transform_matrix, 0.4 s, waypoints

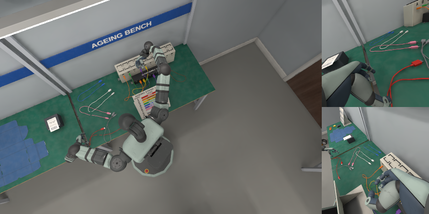R 445 -430 1154, -53 60 -60, 82 18 -54, 10, tips 14 23 91, 14 56 91, 5 37 62, -8 34 55. L 500 269 852, -16 -43 -89, -94 34 0, 47, tips 12 1 103, 12 -80 103, 6 -37 62, -9 -33 56. Base. Camera -127 74 2523, 17 -25 -95, -79 -62 2
right matrix: 0.212 0.820 -0.531 0.445 0.780 0.185 0.597 -0.430 0.588 -0.542 -0.601 1.154; gripper: 0.010; thumb: 0.014 0.023 0.091; index: 0.014 0.056 0.091; middle: 0.005 0.037 0.062; ring: -0.008 0.034 0.055
left matrix: -0.298 -0.942 -0.157 0.500 -0.838 0.337 -0.429 0.269 0.457 0.004 -0.890 0.852; gripper: 0.047; thumb: 0.012 0.001 0.103; index: 0.012 -0.080 0.103; middle: 0.006 -0.037 0.062; ring: -0.009 -0.033 0.056
base: 0.000 0.000 0.000

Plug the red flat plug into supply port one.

right matrix: 0.212 0.820 -0.532 0.445 0.781 0.185 0.597 -0.429 0.587 -0.542 -0.601 1.154; thumb: 0.014 0.023 0.090; index: 0.014 0.055 0.091; middle: 0.005 0.037 0.063
left matrix: -0.325 -0.930 -0.173 0.495 -0.828 0.368 -0.423 0.252 0.457 0.006 -0.889 0.876; gripper: 0.036; thumb: 0.012 -0.007 0.093; index: 0.012 -0.071 0.093; ring: -0.009 -0.033 0.055
